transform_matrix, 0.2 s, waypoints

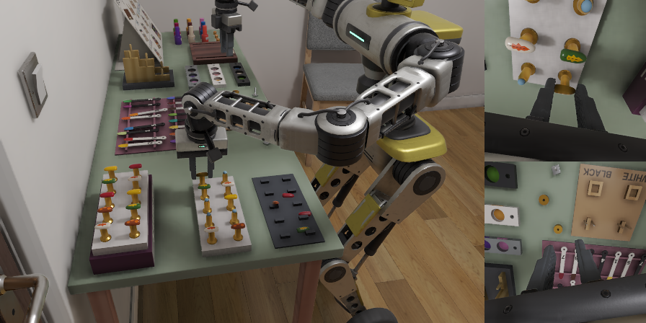R 358 -350 183, 1 0 -100, -26 97 0, 27. L 523 110 59, 1 -17 -99, 100 -8 2, 28. Base. Camera 628 886 636, -21 -79 -57, -97 25 1
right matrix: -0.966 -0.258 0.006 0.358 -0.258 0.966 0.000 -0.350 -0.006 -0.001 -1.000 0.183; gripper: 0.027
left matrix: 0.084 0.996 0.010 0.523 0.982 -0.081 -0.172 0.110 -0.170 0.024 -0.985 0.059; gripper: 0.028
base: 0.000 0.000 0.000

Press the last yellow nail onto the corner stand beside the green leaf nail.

right matrix: -0.966 -0.258 0.003 0.360 -0.258 0.966 0.000 -0.350 -0.003 0.000 -1.000 0.182
left matrix: 0.081 0.997 -0.007 0.522 0.984 -0.081 -0.157 0.110 -0.157 0.006 -0.988 0.038; gripper: 0.000
